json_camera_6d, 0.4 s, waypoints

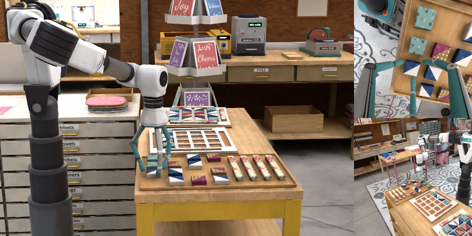R -70 160 1666, 1 97 25, 97 5 -22, 62, tips 0 -37 199, 32 18 199, -32 19 200. Base. Camera 605, -1 -97 -25
{"arm": {"position": [-0.070, 0.160, 1.666], "rotation": [0.225, -0.249, 0.942, 0.974, 0.052, -0.219], "gripper": 0.062, "thumb": [0.000, -0.037, 0.199], "index": [0.032, 0.018, 0.199], "middle": [-0.032, 0.019, 0.200]}, "base": [0.000, 0.000, 0.000]}

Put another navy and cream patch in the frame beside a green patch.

{"arm": {"position": [-0.070, 0.162, 1.666], "rotation": [0.225, -0.249, 0.942, 0.974, 0.052, -0.219], "gripper": 0.048, "thumb": [0.000, -0.031, 0.199], "index": [0.026, 0.015, 0.199], "middle": [-0.025, 0.015, 0.200]}, "base": [0.000, 0.000, 0.000]}
